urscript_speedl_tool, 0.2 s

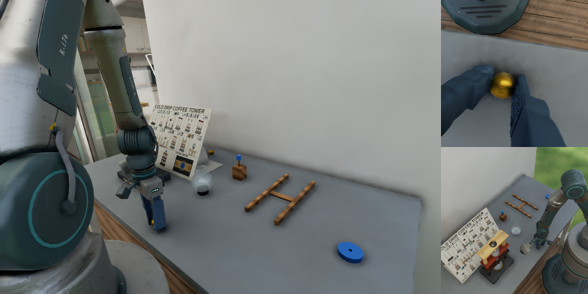R -226 410 546, 0 100 0, -64 0 77, 28. Base. Camera 423, -3 34 94, 100 7 0

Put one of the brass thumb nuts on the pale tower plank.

speedl(in_tool([0.002, 0.002, -0.058, 0.00, 0.00, 0.00]), a=5)
rq_move(200)
set_base([0.000, 0.000, 0.00])
